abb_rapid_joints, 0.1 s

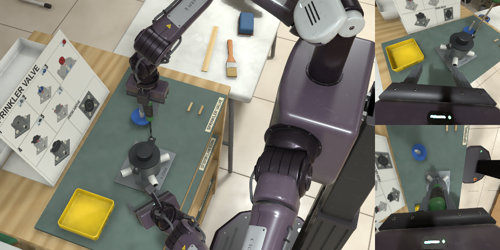R joints 111 9 -113 87 -71 21 74, 493 -5 258, 0 0 -100, -100 -6 0, 29. L joints -15 81 -32 125 -2 -15 -121, 422 215 129, 63 -43 -64, -56 -83 0, 76. Torso joints 818. Base. Camera 91 801 1434, 19 -55 -81, -94 -35 1
T_ROB_R: MoveAbsJ [110.7,8.9,-113.2,87.2,-71.1,21.1,74.2], vmax, fine, tool0;
T_ROB_R: g_MoveTo 28.9;
T_ROB_L: MoveAbsJ [-15.2,80.6,-31.6,125.3,-1.8,-14.5,-121.3], vmax, fine, tool0;
T_ROB_L: g_MoveTo 75.7;
Set_torso [817.6];
Set_base [0.0,0.0,0.0];

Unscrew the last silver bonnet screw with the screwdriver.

T_ROB_R: MoveAbsJ [110.3,8.9,-112.8,86.8,-71.6,20.9,99.6], vmax, fine, tool0;
T_ROB_R: g_MoveTo 0.3;
T_ROB_L: MoveAbsJ [-15.2,80.5,-31.6,125.2,-1.8,-14.5,-121.3], vmax, fine, tool0;
Set_base [-0.1,-0.1,0.0];
